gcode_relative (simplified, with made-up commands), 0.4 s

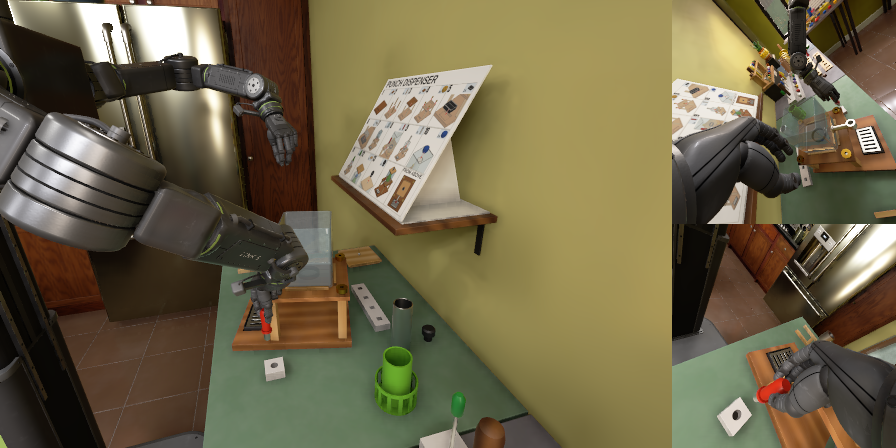R 425 -156 140, 1 0 -100, -26 97 -1, 14, tips 13 26 105, 20 52 105, 5 52 106, -8 34 48, -18 34 44. L 519 146 398, 5 2 -100, -29 96 0, 23, tips 13 -22 104, 20 -57 106, 5 -57 106, -8 -34 55, -18 -33 50. Base. Camera 412 -736 549, 26 90 -36, 96 -28 -2

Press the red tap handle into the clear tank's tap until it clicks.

T1 G91 G1 X-15.1 Y48.3 Z72.9 A-0.2 B0.0 C0.8 S0.0
T1 M100 (thumb) 0.0 1.9 -1.9
T1 M100 (index) 0.0 -1.0 0.0
T1 M100 (middle) -0.9 -1.1 -1.0
T1 M100 (ring) 0.3 1.0 -0.8
T1 M100 (little) -0.3 0.7 -1.0
T2 G91 G1 X32.6 Y-59.6 Z-35.9 A1.1 B-3.8 C-15.5 S22.6
